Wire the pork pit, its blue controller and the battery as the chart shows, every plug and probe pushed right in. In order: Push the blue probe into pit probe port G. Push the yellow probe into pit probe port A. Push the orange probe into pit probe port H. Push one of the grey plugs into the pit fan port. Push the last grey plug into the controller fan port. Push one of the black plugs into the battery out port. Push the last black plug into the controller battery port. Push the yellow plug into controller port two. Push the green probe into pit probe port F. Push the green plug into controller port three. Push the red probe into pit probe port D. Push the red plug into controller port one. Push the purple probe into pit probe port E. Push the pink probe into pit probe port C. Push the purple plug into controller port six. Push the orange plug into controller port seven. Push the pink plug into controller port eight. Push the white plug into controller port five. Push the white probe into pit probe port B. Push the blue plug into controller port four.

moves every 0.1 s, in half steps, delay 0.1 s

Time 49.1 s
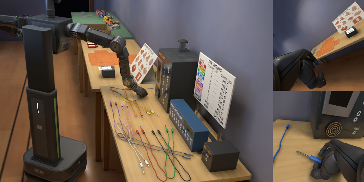C525 R526751768516587548595500467014t514521590i515557592m505536562r492534556l482533550e477644743 L285689878525594524431535437013t514479591i514442591m505463562r491466556l482467550e233623793

hold
R497504499
Rt499501500
Ri499501500
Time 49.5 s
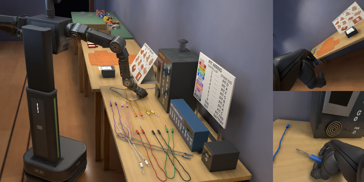C525 R526751768516586547595500467013t515521590i515558591m505536562r492534556l482533550e477645743 L285689878525594524431535437013t514479591i514442591m505463562r491466556l482467550e233623793

hold
Rt499500501i499500501
hold
hold
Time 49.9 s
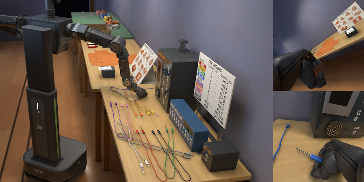C525 R526751768517586547595500467013t515521590i514558591m505536562r492534556l482533550e477645743 L285689878525594524431535437013t514479591i514442591m505463562r491466556l482467550e233623793

R500502500t499501501i500499501
R500500500t500505500i501495500
hold
Ri501495500
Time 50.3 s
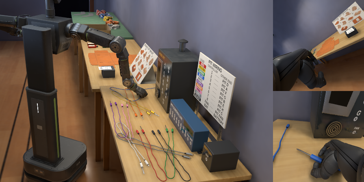C525 R526751767516587547595500467008t515525591i515554591m505536562r492534556l482533550e477644743 L285689878525594524431535437013t514479591i514442591m505463562r491466556l482467550e233623793

Ri500495500
Ri500495500
Rt499502500i500495500
Rt499499500i500499500
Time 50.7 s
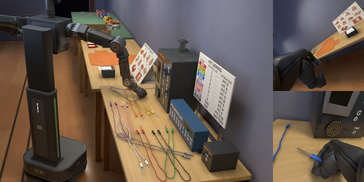C525 R526751767516587547595500467004t515526591i515549592m505536562r492534556l482533550e477644743 L285689878525594524431535437013t514479591i514442591m505463562r491466556l482467550e233623793

Rt500502498i501497498m500500499r500500499l501500499
Rt500505498i501494497m500500497r500500497l501500498
hold
Rt500503499i500497499m500500497l500500498
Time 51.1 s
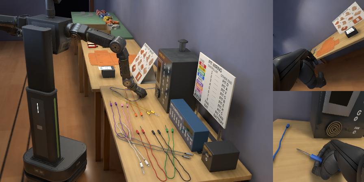C525 R526751768516587547595500467003t515526590i515548591m505536560r492534553l482533549e477644743 L285689878525594524431535437013t514479591i514442591m505463562r491466556l482467550e233623793

Rm500500497r500500498l500500498
Rt500503499r500500498l500500498
Rr500501498
Rl500501499
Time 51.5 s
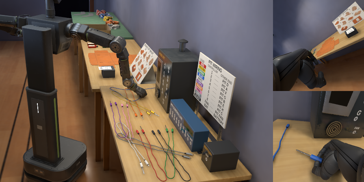C525 R526751768516587547595500467003t515526590i515548592m505536557r492534551l482533546e477644743 L285689878525594524431535437013t514479591i514442591m505463562r491466556l482467550e233623793

R499496498500502500500t500505498i501495498
R498488497503506501500t501508497i502492496m500501498r500501499l500501499
R499476494504510500500m500500498r500501498l500501498
R495460489509518499500t501508497m500500498
R494448483512522500500t501508497m500501498r500501498
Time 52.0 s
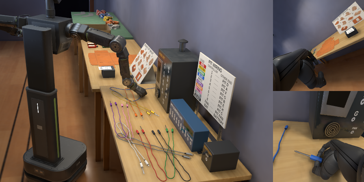C525 R526748767519586548593501463002t514527590i517547592m505537555r492535549l482535544e477642741 L285689878525594524431535437013t514479591i514442591m505463562r491466556l482467550e233623793

R494440475513528499500m500501498r500501498l500500499
R491436466517532501500t501510496i500491495l500500499
R486430454521538504500t502512495i501489494
R483424438525544506500t503513494i502488493
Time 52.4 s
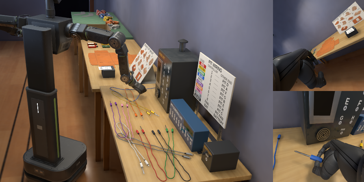C525 R525738762527581552585505447002t514527590i515547592m505538553r492536547l482535543e475633735 L285689878525594524431535437013t514479591i514442591m505463562r491466556l482467550e233623793

R481424423528550511500t503514493i503487492e466422444
R487430410529552517500t503516492i504485490
R495442403532554525500t502516491
R512456397532552530500
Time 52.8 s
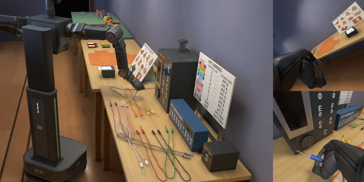C525 R523726748536575555565522427002t515528590i515547592m505538553r492536547l482535543e470620726 L285689878525594524431535437013t514479591i514442591m505463562r491466556l482467550e233623793

R533472396532550534500
R551490403532548537500
R568508416529546536500
R568516438526540531500
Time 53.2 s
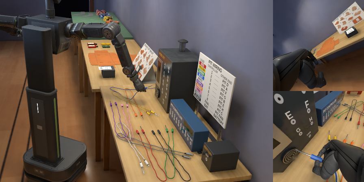C525 R530723732537572558536547419002t514528590i515547592m505538553r492536547l482535543e468617725 L285689878525594524431535437013t514479591i514442591m505463562r491466556l482467550e233623793

R558520460521530523500
R537514480514520515500
R518508491
hold
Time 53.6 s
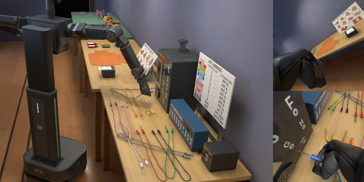C525 R538726727538570560519558421002t514528590i515547592m505538553r492536547l482535543e472623729 L286689878525594524431535437013t514479591i514442591m505463562r491466556l482467550e233623793

R500500500t502512495i503488493m500500499l500500499
Rt501507498i501492496
Rt501507497
Ri502492495
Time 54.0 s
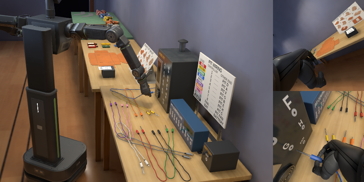C525 R538726727538571560518558420003t514527591i515547592m505538552r492536547l481535542e472623730 L285689878525594524431535437013t514479591i514442591m505463562r491466556l482467550e233623793

R507498503499500505500
R511500503498500513500
R515500505497500518500
R514502503495500519500
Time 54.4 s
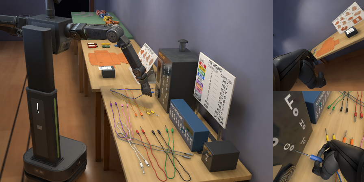C525 R540726727534573559515558420003t514527590i517547592m505538552r492536547l481535542e474624733 L285689878525594524431535437013t514479591i514442591m505463562r491466556l482467550e233623793

R508502502t502510496i501491495
R504500500497502507500t502512494i501489493m500500501
Rt502510495i500490494
Rt502508497i499492496
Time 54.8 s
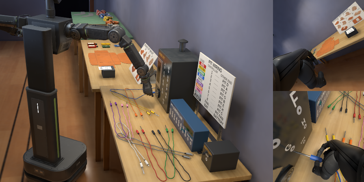C525 R541727727530576558511557419002t514528590i518547592m505538553r492536547l481535542e475626735 L285689878525594524431535437013t514479591i514442591m505463562r491466556l482467550e233623793

R498498501500500500500i499492495
hold
hold
hold
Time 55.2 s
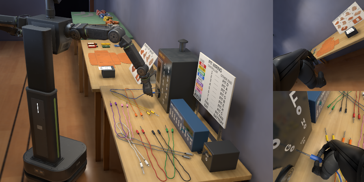C525 R541727727530576558511557419003t515527591i516547592m505538553r492536547l481535542e475626735 L285689878525594524431535437013t514479591i514442591m505463562r491466556l482467550e233623793

R502500499501498502500
R504500500499498503500
R510500501499498503500
R511500503499498503500
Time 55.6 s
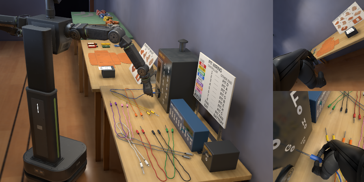C525 R542727727528576558511558419003t515527591i516547592m505538553r492536547l481535542e475627736 L285689878525594524431535437013t514479591i514442591m505463562r491466556l482467550e233623793

R511500503
R508500502
hold
Rt502510496i501491495
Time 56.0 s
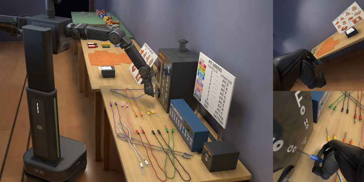C525 R543727727527577558511558419003t514527590i516547592m505538553r492536547l481535542e476628736 L285689878525594524431535437013t514479591i514442591m505463562r491466556l482467550e233623793

Rt503512495i502489494
Rt503513493i502488492
Rt503515492i503487491
Rt503516491i503485490
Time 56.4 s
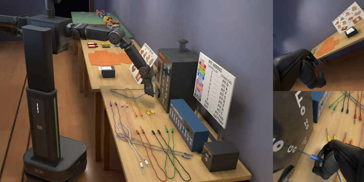C525 R543727728527577558511558419002t514528590i516547591m505538553r492536547l481535542e476628736 L285689878525594524431535437013t514479591i514442591m505463562r491466556l482467550e233623793

R500498500i503485490
R496498500
R492500498t504516492
R489500497
